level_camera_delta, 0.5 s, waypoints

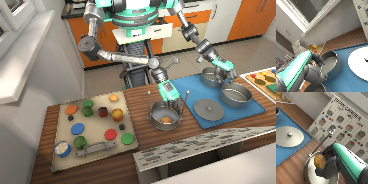R 138 540 448, 10 99 3, 47 -2 -88, 29, tips 15 16 125, 16 76 126, 6 44 72, -10 40 64, -21 39 58. L 440 533 594, 25 94 -21, -74 33 58, 30, tips 15 -24 124, 24 -69 125, 6 -70 125, -10 -40 66, -21 -39 59. Base. Camera 624, -3 70 71, 100 5 0

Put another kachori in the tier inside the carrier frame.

R500550499500500500497t500502500i499499500m500500500r500500501l500500500 L500500500500500500501t500501500i500500500m500500500r500500500l500500500 B500500500
